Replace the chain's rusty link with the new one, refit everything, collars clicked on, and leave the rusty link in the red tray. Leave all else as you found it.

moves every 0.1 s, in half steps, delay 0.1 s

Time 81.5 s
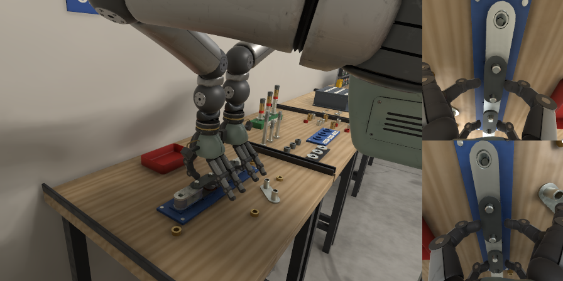C521 R521589437501600500579499439034t500473630i523602629m500525631r477602630e567482482 L502590411499600500420499560034t500527629i523397629m500475630r477397629e472482355

Rt500498499m500495500 Lm500505500
Rm500495500 Lm500505500
Rm500495500 Lm500505500
Rt500502499m500497498 Lm500505500
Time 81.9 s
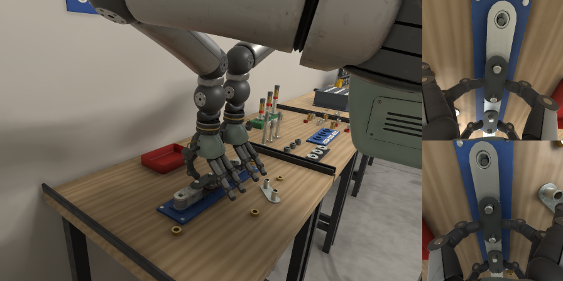C521 R522588437501600500579499439031t500472629i523602629m500520631r477602630e567482482 L502590411499600500420499560032t500529629i523397629m500480631r477397629e472482355

Rt500507498i500497503m500493496r500498502 Lt500496500m500502499
Rt500511496i500495505m500488493r500495504 Lt500492498i500503503m500507496r500503503
Ri500494505r500492506 L500498500t500489496i500506505m500512493r500506505
R502492498t500508497i500494505m500490496r500493505 L500492498t500489496i500507506m500514493r500507506
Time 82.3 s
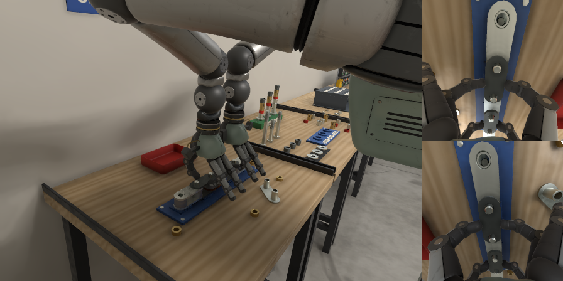C521 R522588437501600500579499439028t500474628i523598633m500519629r477597634e567482482 L502590411499600500420499560028t500527628i523400631m500481630r477400631e472482355

R502482498t500508497i500494505m500489496r500493505 L502484498i500506505r500506505
R500474498t500509497i500493505m500488495r500493504 L502472498t500492498i500506505m500510496r500506505e502480498
R504468498t500510496m500486494r500493504 L502468496t500495498i500504503m500506498r500504503e501476494
R523470509498500500500t500511495m500485493r500493504 L504470478498500498500i500501500m500505499r500501500e496482481
